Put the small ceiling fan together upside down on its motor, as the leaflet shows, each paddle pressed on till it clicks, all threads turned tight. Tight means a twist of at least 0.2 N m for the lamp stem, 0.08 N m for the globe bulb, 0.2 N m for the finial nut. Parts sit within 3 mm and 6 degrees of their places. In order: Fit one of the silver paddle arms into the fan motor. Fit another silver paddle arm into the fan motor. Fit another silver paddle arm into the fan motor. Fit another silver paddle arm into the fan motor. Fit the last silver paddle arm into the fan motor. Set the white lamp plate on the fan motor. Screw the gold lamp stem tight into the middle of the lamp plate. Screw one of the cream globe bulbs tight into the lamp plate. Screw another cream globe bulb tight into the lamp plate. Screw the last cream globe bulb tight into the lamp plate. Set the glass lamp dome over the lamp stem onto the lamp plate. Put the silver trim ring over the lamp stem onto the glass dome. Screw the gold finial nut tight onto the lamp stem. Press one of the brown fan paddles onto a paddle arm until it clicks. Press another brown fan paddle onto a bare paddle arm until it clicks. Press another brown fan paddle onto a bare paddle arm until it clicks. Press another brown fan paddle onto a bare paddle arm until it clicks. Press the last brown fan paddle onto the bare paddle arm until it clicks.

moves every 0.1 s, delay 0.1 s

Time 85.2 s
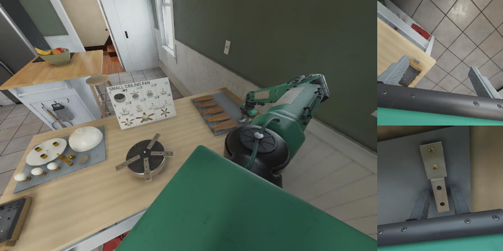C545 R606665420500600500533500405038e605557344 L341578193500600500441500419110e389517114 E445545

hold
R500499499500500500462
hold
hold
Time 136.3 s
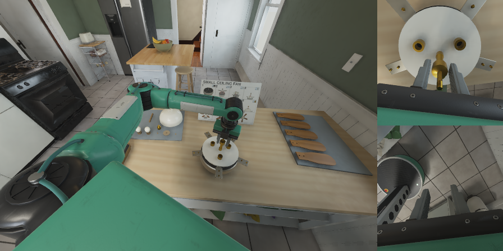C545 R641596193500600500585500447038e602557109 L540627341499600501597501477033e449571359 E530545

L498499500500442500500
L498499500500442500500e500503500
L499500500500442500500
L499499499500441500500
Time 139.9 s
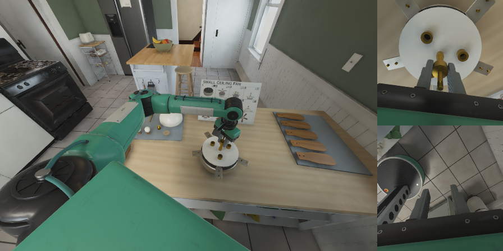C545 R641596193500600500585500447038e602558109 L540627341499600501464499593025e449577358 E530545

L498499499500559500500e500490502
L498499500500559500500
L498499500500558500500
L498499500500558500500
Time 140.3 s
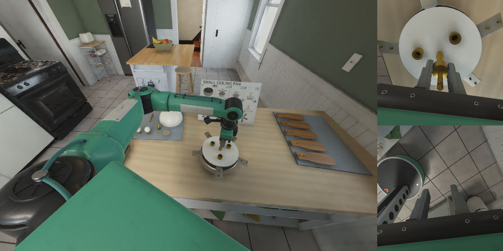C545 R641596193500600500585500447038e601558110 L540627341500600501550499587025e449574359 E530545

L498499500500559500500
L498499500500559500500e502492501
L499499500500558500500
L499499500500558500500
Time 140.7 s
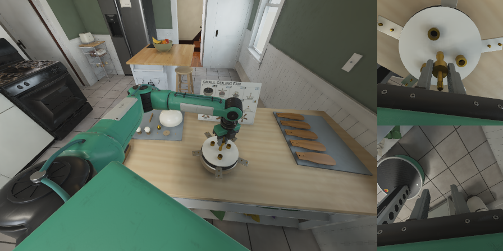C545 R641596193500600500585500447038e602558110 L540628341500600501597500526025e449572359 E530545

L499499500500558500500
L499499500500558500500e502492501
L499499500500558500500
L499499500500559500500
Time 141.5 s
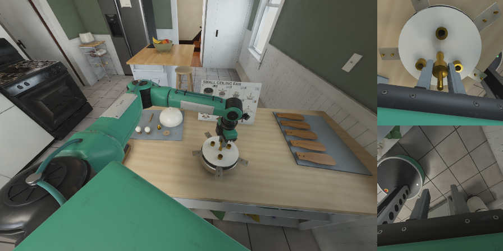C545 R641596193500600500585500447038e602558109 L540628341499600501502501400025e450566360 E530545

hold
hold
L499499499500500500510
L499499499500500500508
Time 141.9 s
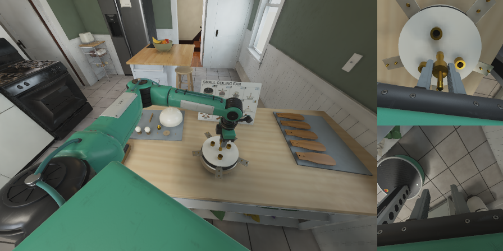C545 R641596193500600500585500447038e602558109 L540628341499600501497501400025e450566360 E530545

hold
hold
L498500500500496500500
L498500500500475500500
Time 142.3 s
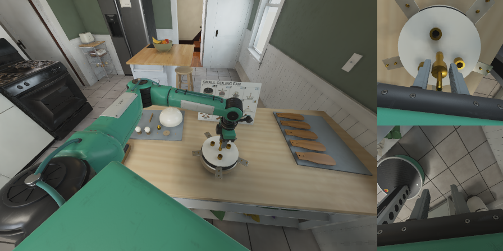C545 R641596193500600500585500447038e602558110 L540628341499600501497501400033e450566360 E530545

L499499500500453499500
L499499500500443499500
L499499499500441500500e500503500
L499499500500441501500
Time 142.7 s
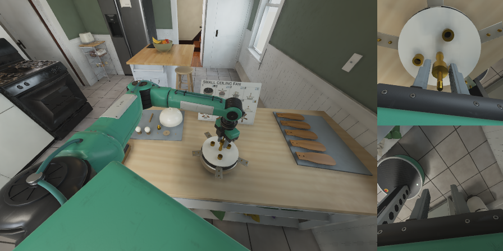C545 R641596193500600500585500447038e602558109 L540628341500600501563500422033e449569360 E530545

L499499500500442500500
L498499499500442500500
L498499499500441500500
L499500500500442500500e502505499
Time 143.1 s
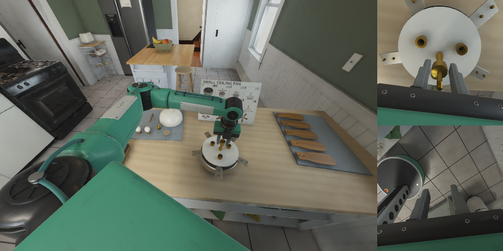C545 R641596193500600500585500447038e602558110 L540627341500600501599500489033e449571360 E530545

L499500500500442500500
L499499500500441500500
L498499499500442500500
L498499500500442500500e501504499
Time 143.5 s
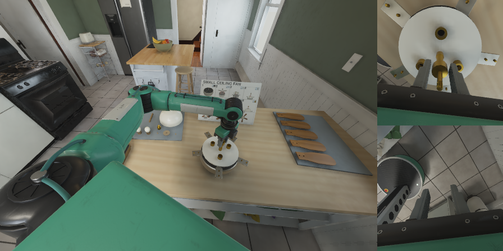C545 R641596193500600500585500447038e602558110 L541628341499600501571500571033e449574359 E530545

L498500500500442500500
L499499500500442500500
L499499499500442500500
L499499500500441500500e501506499
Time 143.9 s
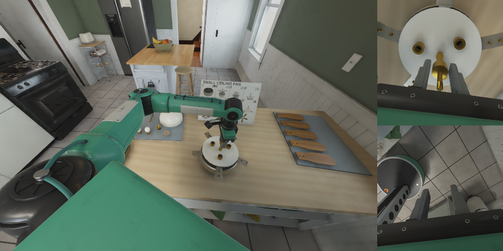C545 R641596193500600500585500447038e602558109 L541628341499600501490499600033e449577358 E530545

L498500499500442499500
L498499500500441499500
L498499500500441500500
L499499500500442500500e502508498
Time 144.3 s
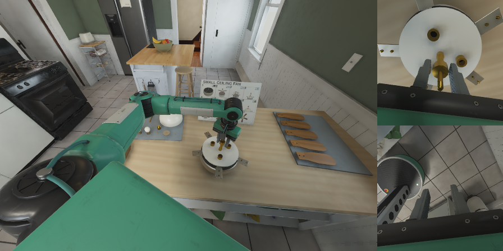C545 R641596193500600500585500447038e602558110 L540627341500600501411499545033e449581357 E530545

L499500500500441500500
L499499500500442500500
L498500499500441499500e501509497
L498499499500441499500
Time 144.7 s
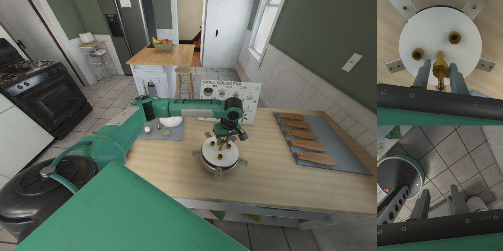C545 R641596193500600500585500447038e602557109 L541627341499600501409500459033e449585356 E530545

L498499499500446500500
L499499500500466500500
L499500500500489500466
hold
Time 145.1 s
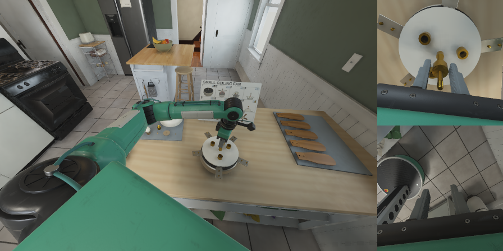C545 R641596193500600500585500447038e602558109 L540628341499600501450500413033e450588355 E530545

hold
hold
L499499500500504499500
L499500500500525499500
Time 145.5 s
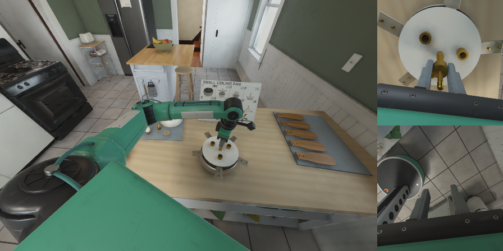C545 R641596193500600500585500447038e602558110 L540628341499600501451500413025e450589355 E530545

L499500500500547499500e499488504
L499500500500556499500
L499500500500559500500
L499500500500559500500
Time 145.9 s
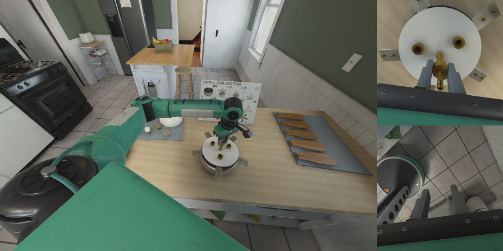C545 R641596193500600500585500447038e602558110 L540627341499600501406499465025e450585357 E530545

L499500499500558499500
L499500499500558500500e500489503
L499500499500558500500
L499500499500558500500
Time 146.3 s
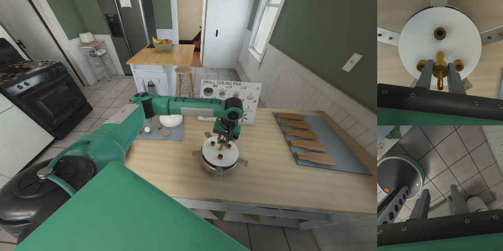C545 R641596193500600500585500447038e602558110 L541627341499600501414499550025e450580358 E530545

L499500499500559500500
L499500499500559500500e500490502
L498500499500559500500
L498500500500559500500
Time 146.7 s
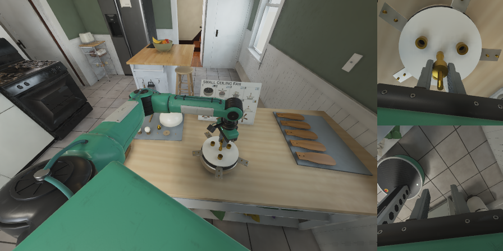C545 R641596193500600500585500447038e602558110 L541628341499600501485499599025e449577358 E530545

L499500500500559500500
L499500500500559500500
L499500500500559500500e500490502
L499500500500558500500
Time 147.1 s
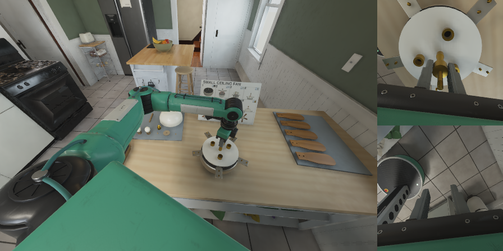C545 R641596193500600500585500447038e602558110 L541628341500600501568500574025e449574359 E530545

L499500500500559500500
L499500500500559500500
L499500500500558500500
L499500500500559500500e501493501
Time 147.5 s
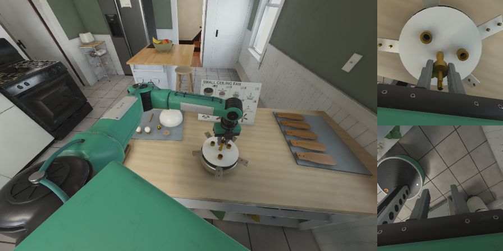C545 R641596193500600500585500447038e602558110 L541628341500600501599501483025e450571360 E530545

L499500500500559500500
L499500500500558500500
L499500500500559500500
L499500500500559500500e501492501
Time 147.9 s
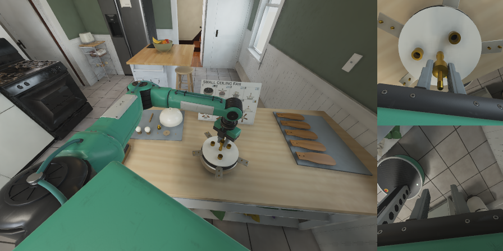C545 R641596193500600500585500447038e602558110 L540628341499600501558501418025e450569360 E530545

L499500499500555500500
L500500499500534500500
hold
hold
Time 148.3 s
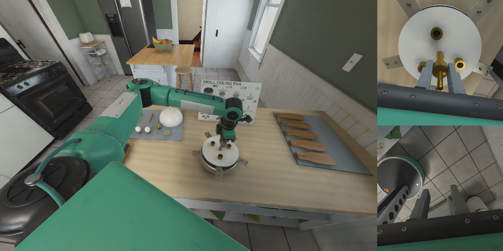C545 R641596193500600500585500447038e602558110 L541628341499600501498501400025e450566360 E530545

hold
L499500499500500500510
L499500499500500500508
hold
L499499500
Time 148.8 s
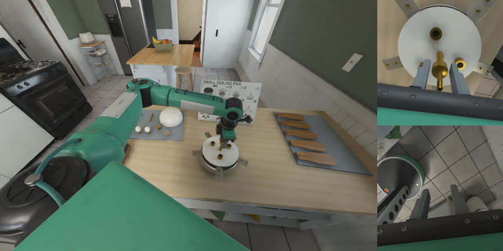C545 R641596193500600500585500447038e602558110 L540628341499600501497501400033e450566360 E530545

L499499500500486499500
L498499500500463499500
L498499500500448500500
L499499499500443500500e503504499
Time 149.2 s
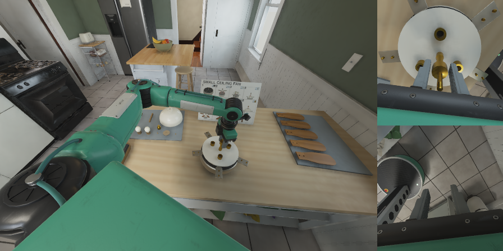C545 R641596193500600500585500447038e602558110 L540628341500600501534501406033e449568360 E530545

L499499499500442500500
L498499500500442500500
L498500500500442500500e500504500
L499499500500441500500
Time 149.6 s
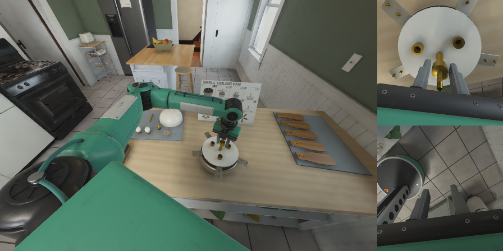C545 R641596193500600500585500447038e602558110 L540628341500600501594501466033e449570360 E530545

L499499499500442500500
L499499499500442500500
L498500500500442500500
L498499500500442500500e500505499
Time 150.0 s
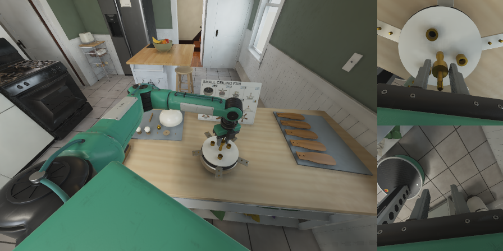C545 R641596193500600500585500447038e602558110 L540627341500600501591500541033e449572359 E530545

L498500500500442500500
L499499500500442500500
L499499499500441500500e501506499
L499499499500441500500
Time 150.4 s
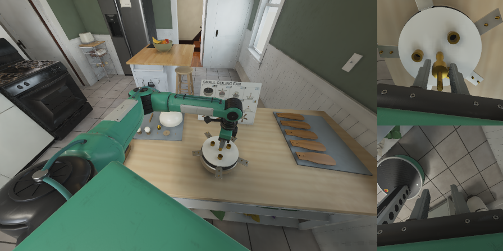C545 R641596193500600500585500447038e602558110 L540628341499600501526499596033e449575359 E530545

L498499500500443499500
L498500500500442499500
L498500500500455500500e501505499
L499499500500479500500
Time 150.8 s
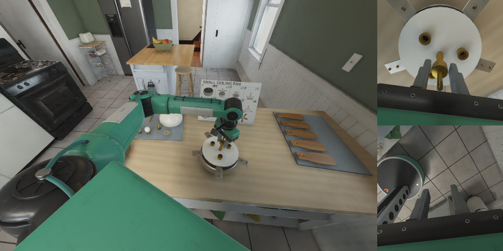C545 R641596193500600500585500447038e602558110 L540628341500600501441499581033e449579358 E530545

L499499499500495500466
hold
hold
hold
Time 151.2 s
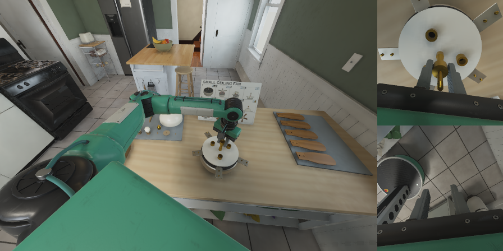C545 R641596193500600500585500447038e602558109 L540628341499600501427499569026e449579358 E530545

L498499500500513500500
L498499499500536500500
L498499499500552500500
L498499499500557500500e500490502
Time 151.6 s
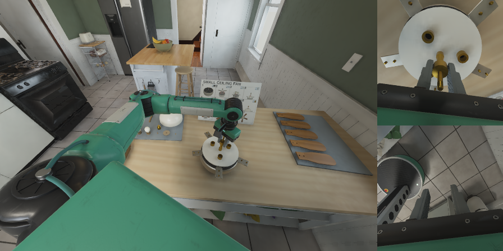C545 R641596193500600500585500447038e602558109 L540628341499600501456499590025e449578358 E530545

L498499499500557500500
L498500500500557500500
L498500500500558500500
L498500500500558500500
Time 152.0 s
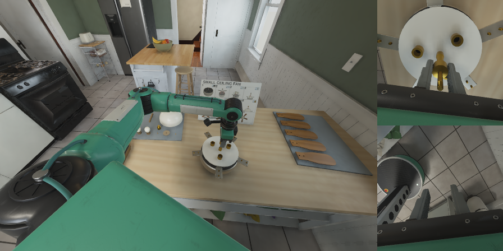C545 R641596193500600500585500447038e602558109 L540628341500600501530499595025e449575359 E530545

L498500500500557500500e503492501
L499500500500558500500
L499500500500557500500
L499500500501557500500
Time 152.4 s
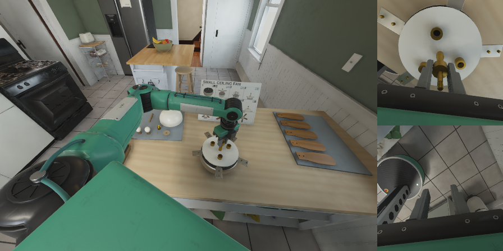C545 R641596193500600500585500447038e602558110 L540628341500600501593500538025e449572359 E530545

L499500500501557500500e502492501
L499500500501558500500
L499500500501558500500
L499500500501558500500
